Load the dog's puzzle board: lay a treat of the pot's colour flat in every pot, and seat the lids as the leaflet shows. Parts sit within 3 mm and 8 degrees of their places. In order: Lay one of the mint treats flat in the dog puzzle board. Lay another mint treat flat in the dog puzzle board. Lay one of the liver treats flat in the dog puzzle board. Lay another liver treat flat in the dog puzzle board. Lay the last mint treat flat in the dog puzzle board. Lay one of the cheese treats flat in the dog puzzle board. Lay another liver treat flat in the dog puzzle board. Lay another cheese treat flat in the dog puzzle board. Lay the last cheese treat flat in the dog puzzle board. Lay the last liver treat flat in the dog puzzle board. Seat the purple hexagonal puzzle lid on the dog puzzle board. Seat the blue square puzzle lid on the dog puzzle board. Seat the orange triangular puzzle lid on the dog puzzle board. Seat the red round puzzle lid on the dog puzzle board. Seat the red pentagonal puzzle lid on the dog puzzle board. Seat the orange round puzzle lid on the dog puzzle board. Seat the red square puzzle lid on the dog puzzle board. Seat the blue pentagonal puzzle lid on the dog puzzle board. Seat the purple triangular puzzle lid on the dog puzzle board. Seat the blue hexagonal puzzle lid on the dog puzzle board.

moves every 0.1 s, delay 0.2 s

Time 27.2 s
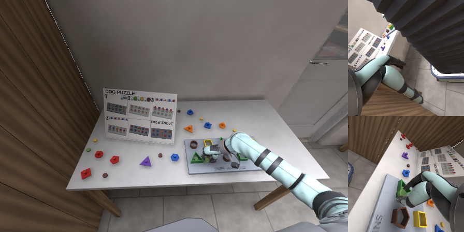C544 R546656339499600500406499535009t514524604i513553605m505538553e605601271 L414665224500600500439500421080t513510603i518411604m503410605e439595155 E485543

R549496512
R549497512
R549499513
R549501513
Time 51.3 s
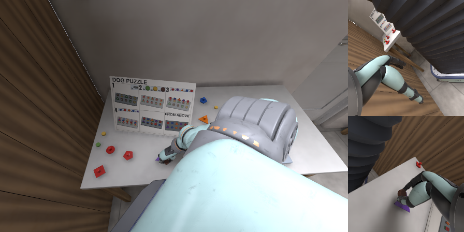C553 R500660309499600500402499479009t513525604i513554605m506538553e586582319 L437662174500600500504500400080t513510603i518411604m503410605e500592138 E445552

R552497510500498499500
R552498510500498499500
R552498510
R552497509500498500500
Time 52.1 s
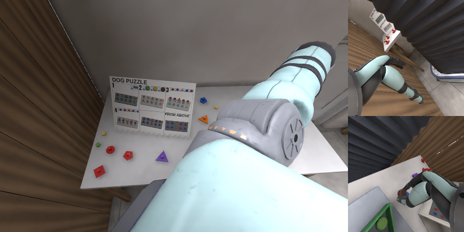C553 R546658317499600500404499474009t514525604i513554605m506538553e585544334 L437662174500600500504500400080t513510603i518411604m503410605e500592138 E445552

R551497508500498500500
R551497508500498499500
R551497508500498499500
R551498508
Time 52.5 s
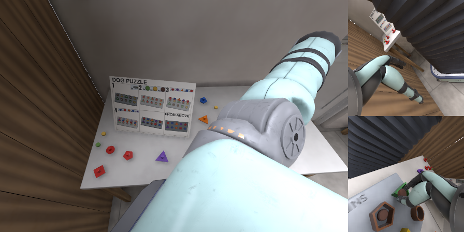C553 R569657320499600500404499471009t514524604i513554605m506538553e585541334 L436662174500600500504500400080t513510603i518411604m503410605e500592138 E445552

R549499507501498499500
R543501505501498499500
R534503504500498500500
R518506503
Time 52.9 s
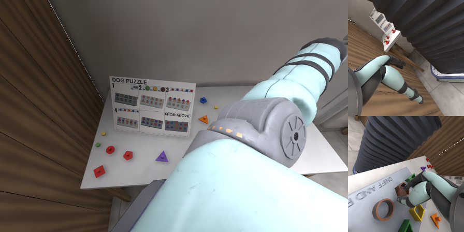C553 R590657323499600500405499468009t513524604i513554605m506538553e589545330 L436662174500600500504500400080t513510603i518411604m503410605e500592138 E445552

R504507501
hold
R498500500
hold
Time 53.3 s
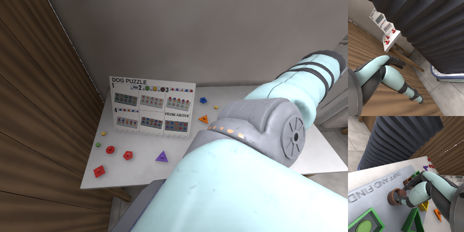C553 R595660324499600500406499467009t513524604i513554605m506538553e590549328 L436662174500600500504500400080t513510603i518411604m503410605e500592138 E445552

hold
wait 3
R498498500
hold
hold
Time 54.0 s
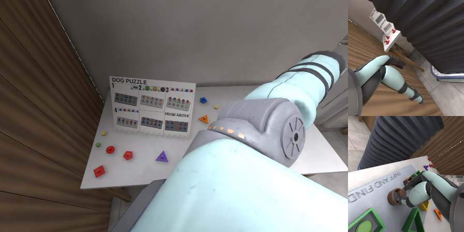C553 R595660324499600500406499467009t513524604i513554605m506538553e590549328 L436662174500600500504500400080t513510603i518411604m503410605e500592138 E445552

hold
R499499501500500499500
R499500501
R499501501
R499502500
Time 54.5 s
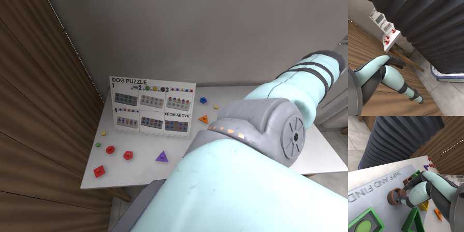C553 R595660324500600500406500467009t513524604i513554605m506538553e590549328 L436662174500600500504500400080t513510603i518411604m503410605e500592138 E445552

hold
R499499500501500499500
hold
R498498500
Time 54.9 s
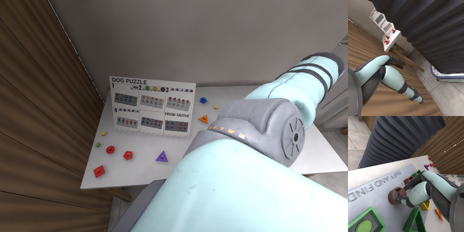C553 R595661324500600500406500467009t513524604i513554605m506538553e590550328 L436662174500600500504500400080t513510603i518411604m503410605e500592138 E445552

hold
Rt500520493
hold
hold
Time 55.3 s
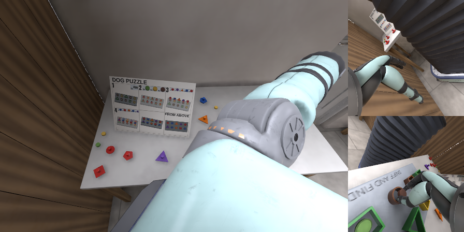C553 R595661325501600500406501467009t513524604i513554605m506538553e590550328 L436662174500600500504500400080t513510603i518411604m503410605e500592138 E445552

R499500499t501510497i502488496
R499501499t501500500i500499500
Rt501499500i500501500
Rt501499500i500502500
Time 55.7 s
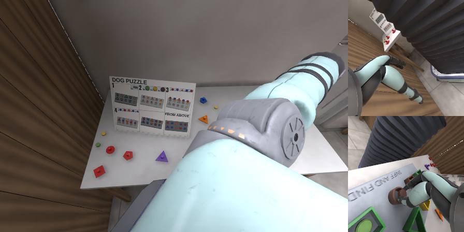C553 R595662324500600500406501467010t512523604i513553605m506538553e590551328 L436662174500600500504500400080t513510603i518411604m503410605e500592138 E445552

Rt501498500i500503500
R499499500499500500500t501497500i500504500
R499498500t501492500i500510500m500499503
R499495500t500491500i499512500m500499506
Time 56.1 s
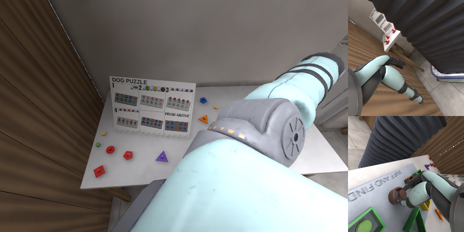C553 R595662324500600500406500467012t513522604i513555605m506538553e590551328 L436662174500600500504500400080t513510603i518411604m503410605e500592138 E445552

R499486500t500494500m500499506
R498478500t500499500i500502500m499500505
R499484500i500498501m499500504
R499493500500500501500
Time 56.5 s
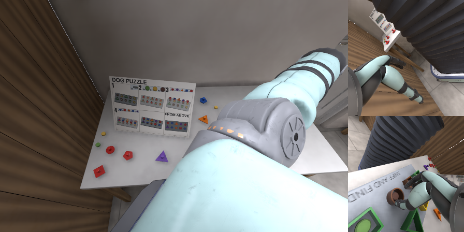C553 R595657324501600500406500467024t513514604i512566605m506536559e589546329 L436662174500600500504500400080t513510603i518411604m503410605e500592138 E445552

hold
R499499499i500499500
hold
hold
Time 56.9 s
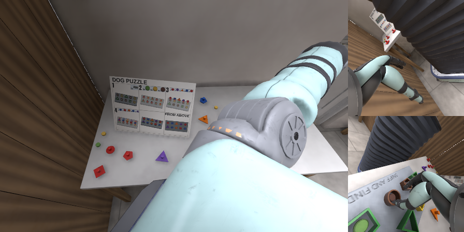C553 R595655324500600500406500467022t513515604i513564606m505536562e589545329 L436662174500600500504500400080t513510603i518411604m503410605e500592138 E445552

R488490500500501500500t500495501i500505500
R475483501500502500500i500506500
R462483501500502499500
R451487501500502500500t500498500
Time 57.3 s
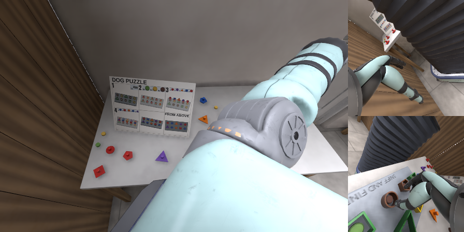C553 R590652325500600500405500469027t513512605i513567606m505536562e586540332 L436662174500600500504500400080t513510603i518411604m503410605e500592138 E445552

R446491502
R445495502500501501500
R445497502500502500500
R445498502
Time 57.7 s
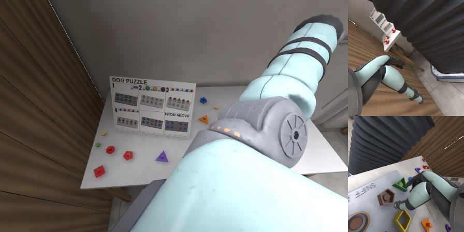C553 R568649325500600500404500471030t513510605i513569606m505536562e579533338 L437662174500600500504500400080t513510603i518411604m503410605e500592138 E445552

R445499502500502501500
R445500502
R445500502499501501500
R445501502499502500500
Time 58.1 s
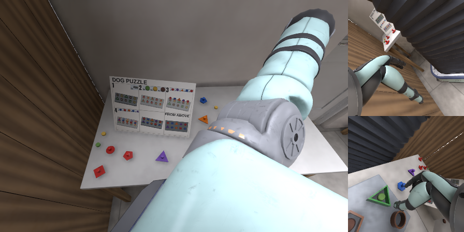C553 R545649327500600500404500473030t513510605i513569606m505536562e577533340 L437662174500600500504500400080t513510603i518411604m503410605e500592138 E445552

R445502502500502500500
R445502502
R445502503500501500500
R445503503
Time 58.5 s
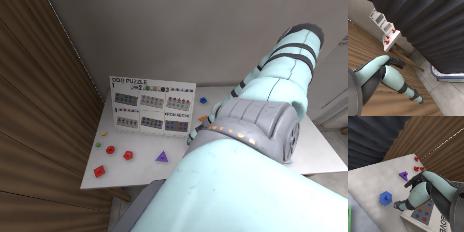C553 R521650328500600500403500475030t513510605i513569606m505536562e577543341 L437662174500600500504500400080t513510603i518411604m503410605e500592138 E445552

R445503503500501501500
R445503503500502501500e488542503
R445503503
R446503502501501500500
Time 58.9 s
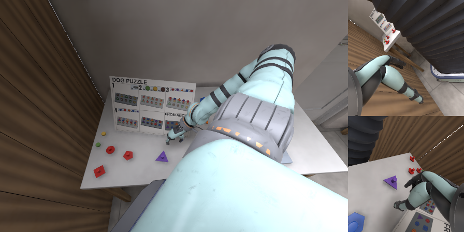C553 R497652329500600499403500477030t513510605i513569606m505536562e572559344 L437662174500600500504500400080t513510603i518411604m503410605e501592138 E445552

R446503503501501500500
R446504503
R446504502500501500500
R446503502500502500500
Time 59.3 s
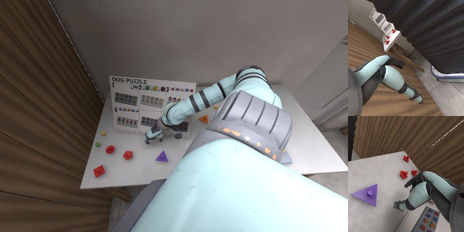C553 R473654330500600499402500478030t513510605i513569606m505536562e559576346 L437661174500600500504500400080t513510603i518411604m503410605e501592137 E445552

R446503503
R446503503501501501500
R446503503501501501500
R446504503
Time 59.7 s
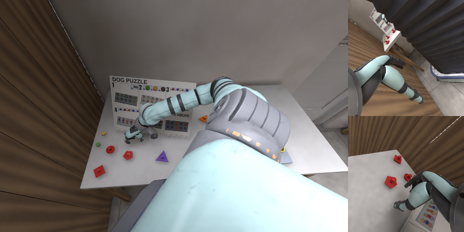C553 R450656332500600499402500480030t513510605i513569606m505536562e539587347 L437662174500600500504500400080t513510603i518411604m503410605e501592137 E445552

R446503503
R447503503501501501500
R447503503
R448504504
